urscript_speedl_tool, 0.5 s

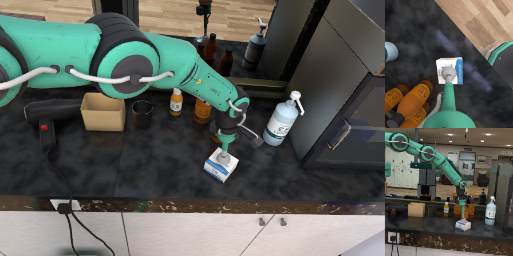R 180 657 480, 15 98 9, -59 16 -79, 40. Camera 712, 9 73 67, 99 -12 0

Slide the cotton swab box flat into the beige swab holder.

speedl(in_tool([0.000, -0.001, 0.031, 0.00, 0.00, 0.00]), a=5)
rq_move(0)
